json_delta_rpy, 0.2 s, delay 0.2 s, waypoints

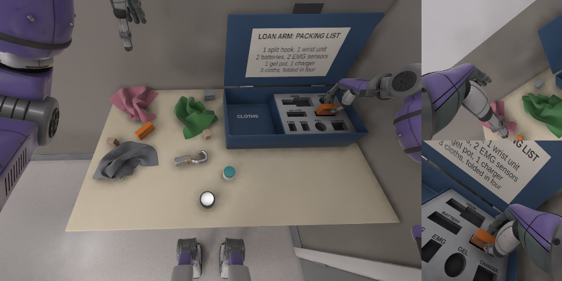R 537 -424 863, 0 0 -100, 100 2 0, 17, tips 15 31 124, 23 63 125, 6 63 125, -10 43 56. L 555 173 1097, 0 0 -100, -100 0 0, 96, tips 15 12 123, 21 -106 124, 4 -106 125, -13 -107 122. Base. Head 0 60. Camera 157 0 1285, 50 0 -87, 0 -100 0

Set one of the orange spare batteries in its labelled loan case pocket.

{"right": {"position": {"x": 0.1, "y": 0.0, "z": -1.8}, "rotation": {"roll": 0.0, "pitch": 0.0, "yaw": -0.5}, "grip": 0.02, "thumb": {"thumb_x": 1.4, "thumb_y": 16.8, "thumb_z": -5.0}, "index": {"index_x": -0.5, "index_y": -8.7, "index_z": -3.2}, "middle": {"middle_x": -0.5, "middle_y": -8.2, "middle_z": -3.1}, "ring": {"ring_x": 0.0, "ring_y": 0.1, "ring_z": 0.0}}, "left": {"position": {"x": -0.1, "y": 0.0, "z": -0.1}}, "base": {"forward": -0.3, "left": 0.2, "turn_left": 0.0}}
